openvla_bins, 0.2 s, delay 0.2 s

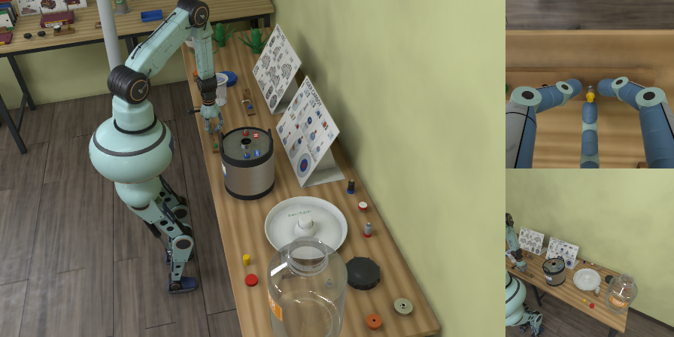R -191 -184 2328, 4 75 66, 31 -64 70, 21, tips 0 -19 146, 16 9 146, -16 9 146. Base. Camera 1460, -6 -74 -67

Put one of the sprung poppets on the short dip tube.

128 128 128 128 128 128 30 128 131 128 126 126 128 131 127 128 128 128 128
